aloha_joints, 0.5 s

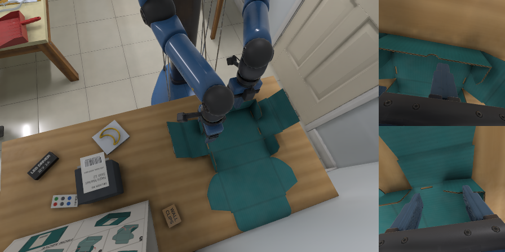R joints -13 18 77 1 -95 -76, 528 -110 81, -2 1 -100, -100 1 2, 73. L joints -27 7 94 -4 -94 26, 469 30 101, 15 -1 -99, 2 100 0, 0. Torso joints 785. Base. Camera 712 -263 699, -32 15 -93, 29 95 6
[-0.478, 0.131, 1.640, -0.062, -1.638, 0.452, 0.00, -0.226, 0.309, 1.341, 0.010, -1.666, -1.333, 0.78, 0.785, 0.000, 0.000, 0.000]

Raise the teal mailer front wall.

[-0.497, 0.093, 1.596, -0.072, -1.556, 0.476, 0.00, -0.226, 0.305, 1.320, 0.005, -1.627, -1.333, 0.78, 0.785, 0.000, 0.000, 0.000]
